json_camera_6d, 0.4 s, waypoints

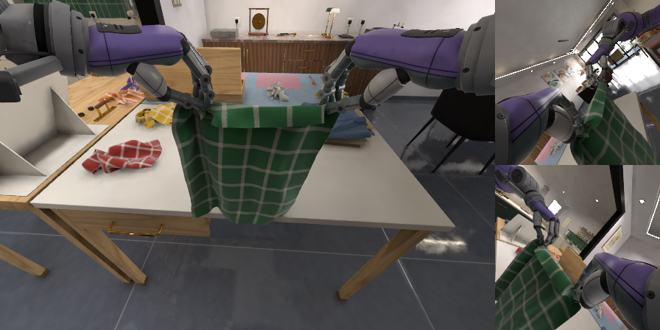R 126 -88 288, -26 35 90, -57 -81 15, 0, tips 15 46 121, 16 59 125, 4 54 123, -13 53 122. L -75 -97 298, 39 41 82, -78 62 5, 0, tips 17 -45 122, 21 -59 126, 4 -55 125, -13 -52 122. Base. Head 4 42. Camera 1259, 0 -74 -67
{"right": {"position": [0.126, -0.088, 0.288], "rotation": [-0.782, 0.471, -0.409, -0.566, -0.810, 0.150], "gripper": 0.000, "thumb": [0.015, 0.046, 0.121], "index": [0.016, 0.059, 0.125], "middle": [0.004, 0.054, 0.123], "ring": [-0.013, 0.053, 0.122]}, "left": {"position": [-0.075, -0.097, 0.298], "rotation": [0.493, 0.663, -0.564, -0.779, 0.625, 0.053], "gripper": 0.000, "thumb": [0.017, -0.045, 0.122], "index": [0.021, -0.059, 0.126], "middle": [0.004, -0.055, 0.125], "ring": [-0.013, -0.052, 0.122]}, "base": [0.000, 0.000, 0.000], "head": [0.071, 0.732]}

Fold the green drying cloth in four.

{"right": {"position": [0.127, -0.089, 0.290], "rotation": [-0.782, 0.469, -0.411, -0.566, -0.811, 0.151], "gripper": 0.000, "thumb": [0.019, 0.073, 0.105], "index": [0.019, 0.037, 0.116], "middle": [0.004, 0.048, 0.120], "ring": [-0.013, 0.054, 0.122]}, "left": {"position": [-0.074, -0.098, 0.300], "rotation": [0.493, 0.662, -0.564, -0.780, 0.624, 0.050], "gripper": 0.000, "thumb": [0.020, -0.074, 0.106], "index": [0.020, -0.036, 0.115], "middle": [0.005, -0.046, 0.120], "ring": [-0.013, -0.052, 0.122]}, "base": [-0.002, 0.001, 0.004], "head": [0.071, 0.733]}
